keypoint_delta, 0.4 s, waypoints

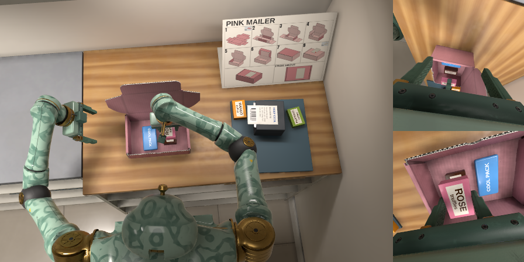R -97 1366 458, 0 100 -1, -100 0 -10, 49. L -360 1296 441, 46 89 4, -8 -1 100, 100. Base. Camera 2306, 1 95 31, 100 -1 0

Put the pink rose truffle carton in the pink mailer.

R501545500494500501504499502 L501500500 B500500500
